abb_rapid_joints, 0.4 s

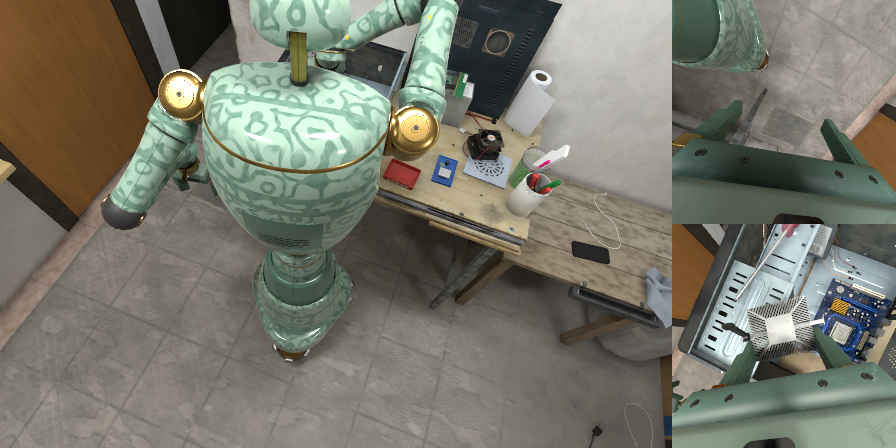R joints 122 8 -124 119 -126 58 78, 410 12 1115, 43 19 -88, 43 -90 1, 75. L joints -48 26 13 126 56 -92 32, 116 371 835, -1 -1 -100, 1 100 -1, 110. Torso joints 450. Base. Camera -550 -116 1934, 49 0 -87, 14 -99 8
T_ROB_R: MoveAbsJ [121.8,8.3,-123.9,118.6,-125.5,57.7,78.0], vmax, fine, tool0;
T_ROB_R: g_MoveTo 75.4;
T_ROB_L: MoveAbsJ [-47.8,26.4,13.1,125.8,55.7,-92.2,32.4], vmax, fine, tool0;
T_ROB_L: g_MoveTo 110.0;
Set_torso [449.9];
Set_base [0.0,0.0,0.0];

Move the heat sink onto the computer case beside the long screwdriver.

T_ROB_R: MoveAbsJ [117.7,1.4,-121.8,111.0,-122.5,52.0,68.3], vmax, fine, tool0;
T_ROB_R: g_MoveTo 65.4;
T_ROB_L: MoveAbsJ [-47.7,26.3,13.1,125.7,55.7,-92.1,32.3], vmax, fine, tool0;
Set_base [0.1,0.0,0.0];
